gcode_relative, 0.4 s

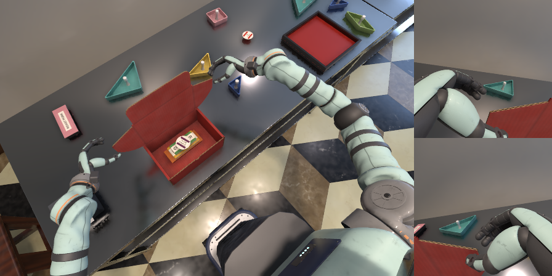R 613 -223 221, 22 82 -53, 97 -26 0, 24, tips 13 21 104, 18 58 105, 3 57 105. L 612 181 221, 22 -82 -54, -97 -26 0, 60, tips 13 -3 104, 18 -75 105, 3 -76 105. Base. Camera 255 93 826, 30 -24 -92, -63 -77 -1

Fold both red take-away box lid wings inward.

T1 G91 G1 X0.4 Y27.1 Z-17.3 A0.0 B0.0 C0.0 S24.6
T2 G91 G1 X-0.2 Y-27.2 Z-16.7 A-0.4 B0.2 C0.0 S25.9
T2 M100 (thumb) 0.1 -11.5 0.1
T2 M100 (index) 0.0 10.2 0.1
T2 M100 (middle) 0.0 10.5 0.1
